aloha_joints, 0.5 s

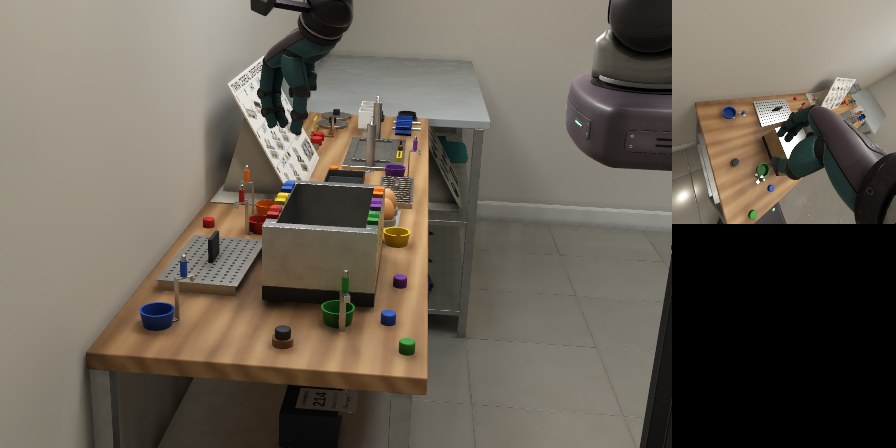R joints -69 53 -64 100 18 38 60, 549 115 338, 0 -1 -100, 65 -76 0, 31, tips 15 24 125, 24 70 125, 6 70 125, -10 40 66, -21 39 60. Torso joints 860. Base. Camera 376 1267 593, 8 -94 -33, -99 -10 3
[-1.210, 0.933, -1.118, 1.747, 0.310, 0.660, 1.055, 0.32, 0.015, 0.024, 0.125, 0.024, 0.070, 0.125, 0.006, 0.070, 0.125, -0.010, 0.040, 0.066, -0.021, 0.039, 0.060, 0.860, 0.000, 0.000, 0.000]

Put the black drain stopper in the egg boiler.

[-1.206, 0.941, -1.110, 1.750, 0.315, 0.651, 1.057, 0.33, 0.015, 0.023, 0.125, 0.024, 0.070, 0.125, 0.006, 0.070, 0.125, -0.010, 0.040, 0.065, -0.021, 0.039, 0.060, 0.818, 0.000, 0.000, 0.000]
